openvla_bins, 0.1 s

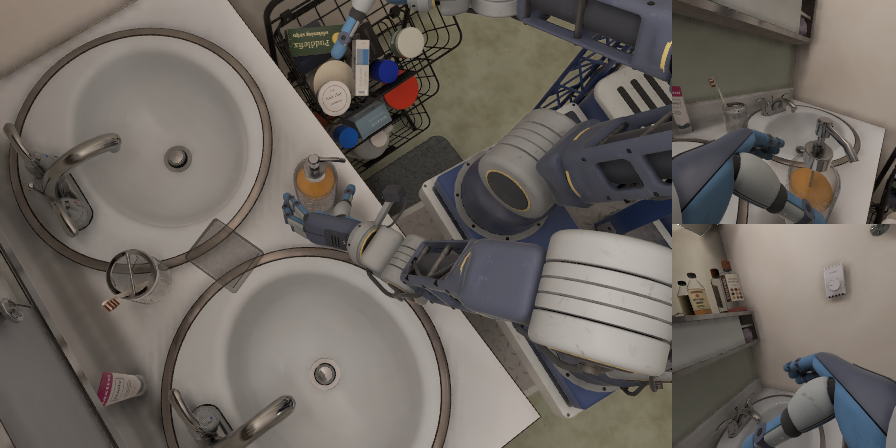R -28 -240 644, -75 60 28, -62 -78 2, 81, tips 13 -10 103, 18 89 104, 3 90 105, -11 90 102. L -26 -45 875, -15 -61 78, 98 -18 5, 81, tips 13 10 103, 18 -89 104, 3 -89 105, -11 -90 102. Camera 964, 1 -23 -97

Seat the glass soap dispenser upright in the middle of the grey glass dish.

128 128 128 128 128 128 255 128 128 128 128 128 128 128 128 128 128 128 128 126 123 135 128 128 128 255 128 128 128 128 128 128 128 128 128 128 128 128
